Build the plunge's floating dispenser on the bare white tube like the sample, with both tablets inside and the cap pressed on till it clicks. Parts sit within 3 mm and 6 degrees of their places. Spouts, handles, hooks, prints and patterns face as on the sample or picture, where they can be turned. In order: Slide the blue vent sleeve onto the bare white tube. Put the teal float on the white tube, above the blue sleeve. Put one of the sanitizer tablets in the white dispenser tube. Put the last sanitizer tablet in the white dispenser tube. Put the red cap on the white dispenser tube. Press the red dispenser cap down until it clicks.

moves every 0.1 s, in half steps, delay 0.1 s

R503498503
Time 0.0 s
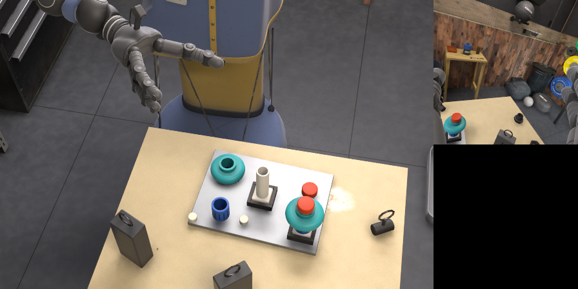C553 R475724460574507433436476427152t500408677i515590678m485590678e325678574

B497503500
B490511500
B481522500
B473531500
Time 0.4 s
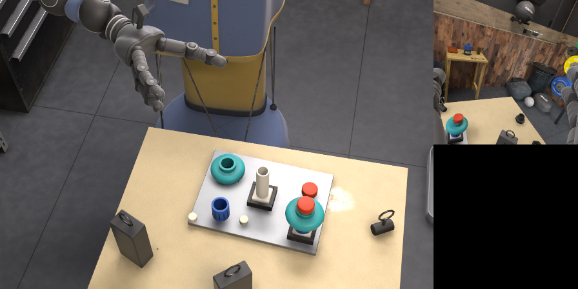C553 R478725462574507433436476427152t500408677i515590678m485590678e327678575

B466538500
B463542500
B461545500
B462543500
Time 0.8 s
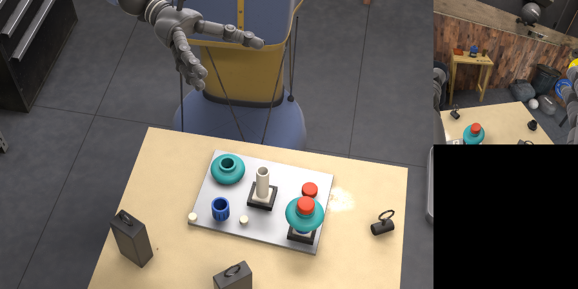C553 R498724474574507433436476427152t500408677i515590678m485590678e346678586

B466538500
B472531500
B481521500
B491511500
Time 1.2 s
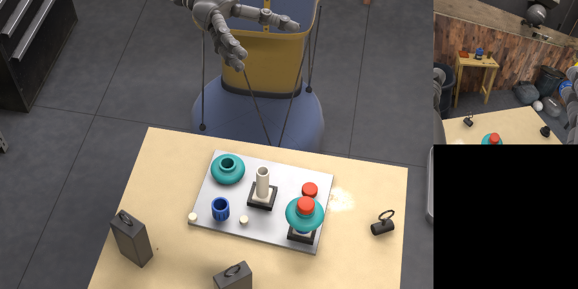C553 R516724485574507433436475427152t500408677i515590678m485590678e364678597

R497500497
hold
hold
hold
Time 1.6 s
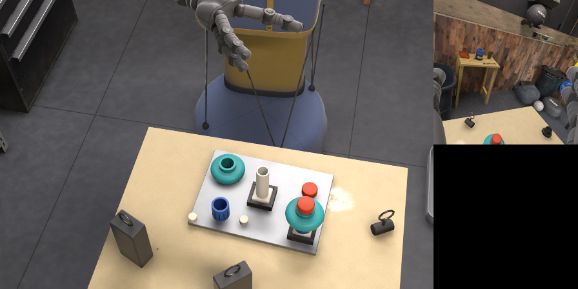C553 R517725485574507433436476427152t500408677i515590678m485590678e367679599

hold
hold
hold
hold
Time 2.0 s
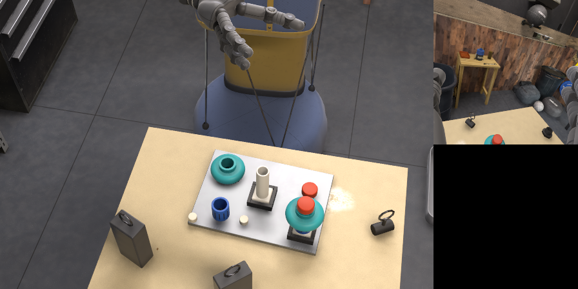C553 R518724485574507433436476427152t500408677i515590678m485590678e368678599

hold
R499508498503502500500t500501500i500499500m500499500e485522492
R495524494507504502500t500510500i500490500m500490500e476536484
R485546486514508504500t500512500i500488500m500488500e485526486
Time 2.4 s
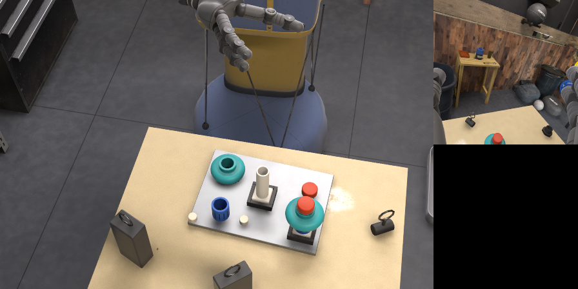C553 R517726485573508432435477427152t500409677i515589678m485589678e367679598

R480566480521512506500t500511499i500489499m500489499e501504492
R478578477524514506500t500508499i500490499m500490499e507500486
R474584475524516506500t500507500i500489500m500489500e496522474
R471588472525518508500t500506500i500488500m500488500e498524470
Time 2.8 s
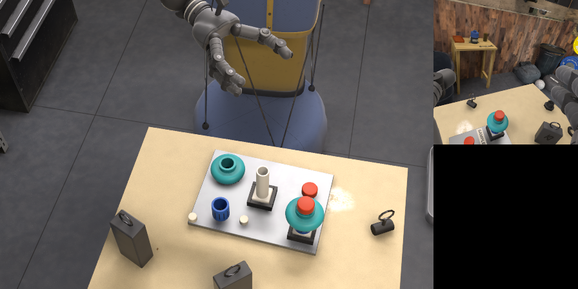C553 R512742480566521428430485430128t500423676i515573678m485573678e366682595

R471590472525520508500t500506500i500488500m500488500e515506471
R472586474525520508500t500507500i500488500m500488500e515510466
R475586474523520509500t500508500i500488500m500488500e509524458
R471588472522522507500t500508500i500488500m500488500e519514457
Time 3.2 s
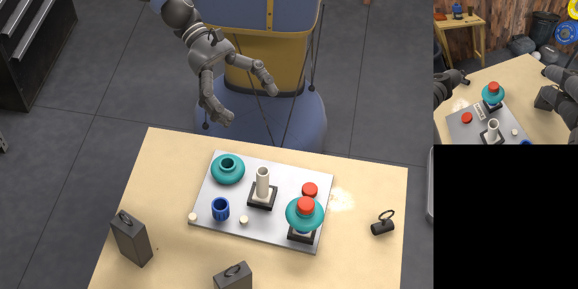C553 R504762473555538425421494439105t500432677i515559678m485559678e368686588

R471588472522522507500t500509500i500488500m500488500e534498460
R474588472522522507500t500509500i500488500m500488500e528514453
R474588472522524507500t500510500i500495500m500495500e520534443
R471588472521524506500t500510500i500495500m500495500e528524444
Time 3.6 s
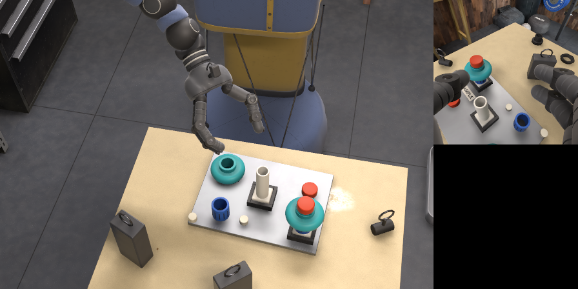C553 R497783467541552425412500452080t500442677i515545678m485545678e373689578

R472588471521524506500t500510500i500496500m500496500e544508447
R474586472519524507500t500511500e555506445
R475586474518524508500t500507499i500493499m500493499e554510443
R478584477516524507500t500502500i500499500m500499500e539536438
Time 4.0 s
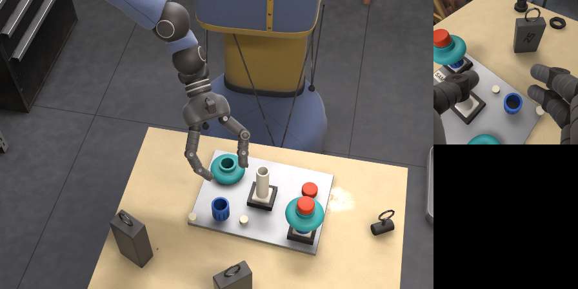C553 R490803460525565428405502469064t500455677i515541678m485541678e381692566

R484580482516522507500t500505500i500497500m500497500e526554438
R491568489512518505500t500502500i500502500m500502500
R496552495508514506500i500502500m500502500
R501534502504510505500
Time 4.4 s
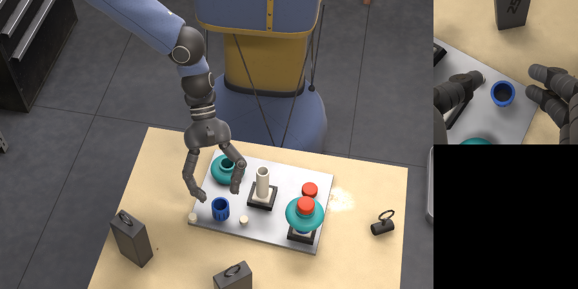C553 R486821457512573433401501483058t500459676i515539678m485539678e388700554

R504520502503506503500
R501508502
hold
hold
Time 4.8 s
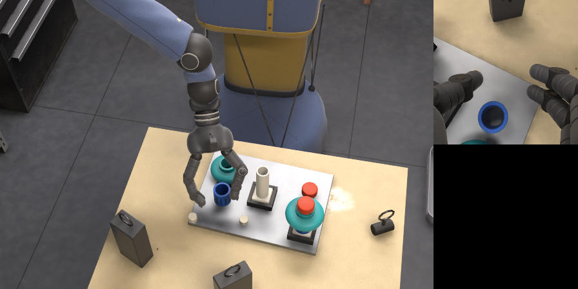C553 R486825457509574434401500487059t500459676i515540678m485540678e393702550

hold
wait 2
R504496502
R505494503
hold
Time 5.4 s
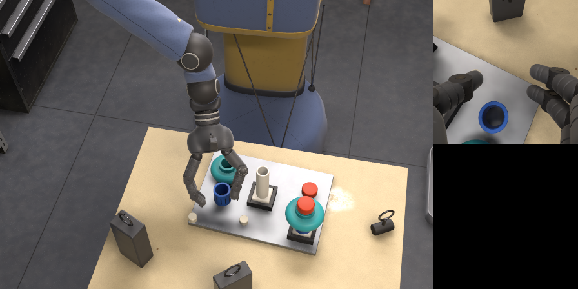C553 R486825457509574434401500487059t500459676i515540678m485540678e393702550

hold
hold
R503496513
R506496529502500499500
R508498543503500500500
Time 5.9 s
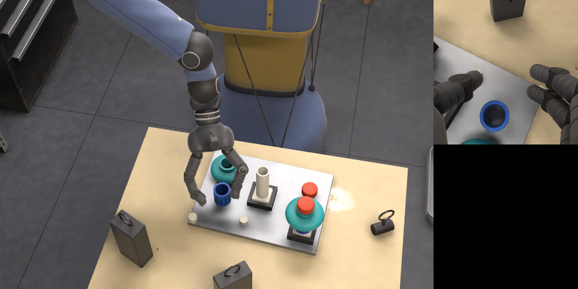C553 R486824458509574434401500487059t500459676i515540678m485540678e393701550

R509502550504500502500
R511504541503500500500e503494503
R506502526
R503500513
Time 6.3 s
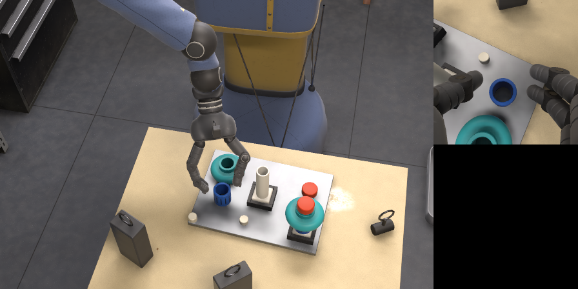C553 R488825466509576435401500487059t500458676i515540678m485540678e393699551

hold
hold
hold
R503506500
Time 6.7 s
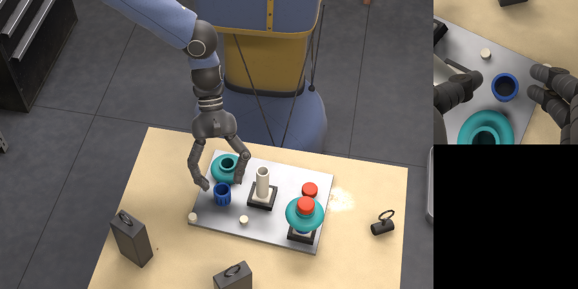C553 R488825468509576436401500487059t500458676i515540678m485540678e393699552

R503518500501498502500
R503534500
R503544500500500500500
R503542500
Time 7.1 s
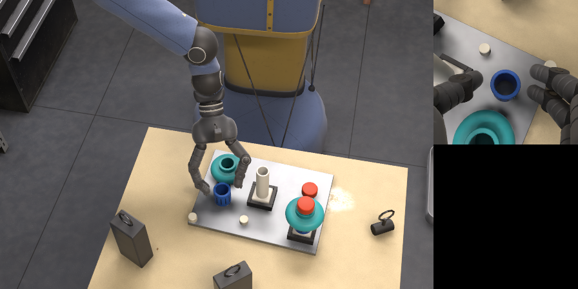C553 R488831468509576436401500486059t500458676i515540678m485540678e394702550

R503534503t500504500i500496500m500496500e503522485
R503522503i500495500m500495500e501516489
R503512503t500505500
R501504502t500505500i500495500m500495500
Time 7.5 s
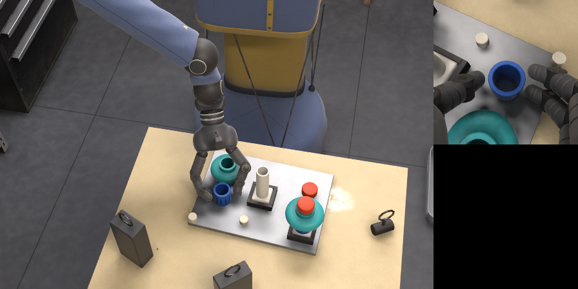C553 R488838468509576436401500486053t500462676i515537678m485537678e395706546

Rt500505500i500495500m500495500
Rt500505500
Rt500505500i500496500m500496500
Rt500505500i500496500m500496500
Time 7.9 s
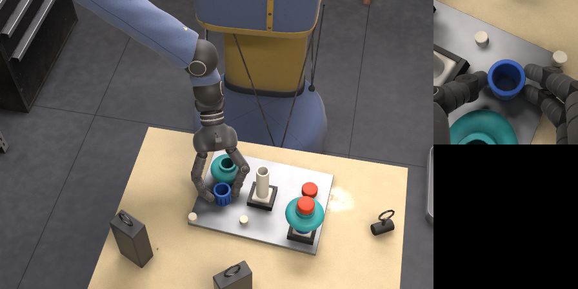C553 R488839468509576436401500486042t500467676i515532678m485532678e395707546

Rt500499500i500496500m500501500
Rt500501500i500499500m500499500
Rt500505498i500497499m500496499
Rt500510497i500495498m500493498
Rt500511497i500494498m500493498
R503486500
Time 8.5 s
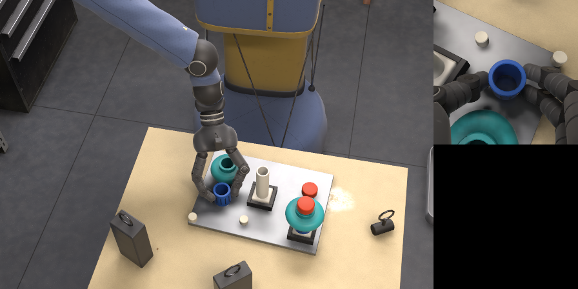C553 R488839468509576436401500486039t500469676i515530678m485531678e395707546

R503468500i500494499
R504440502500502500500m500493499
R510416502e505448530
R524404503500504500500
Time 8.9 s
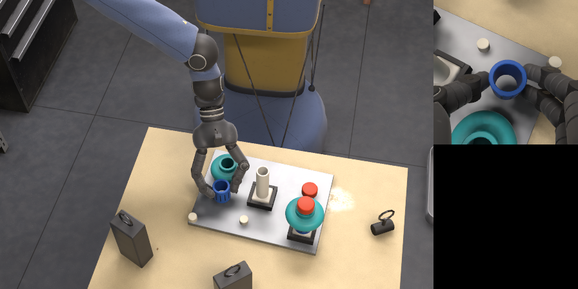C553 R488832468509576436401500487038t500470676i515530678m485531678e394703548

R535402504501506502500
R551406501501508502500
R564414501500512500500e575440507
R572426501498514501500e589444500
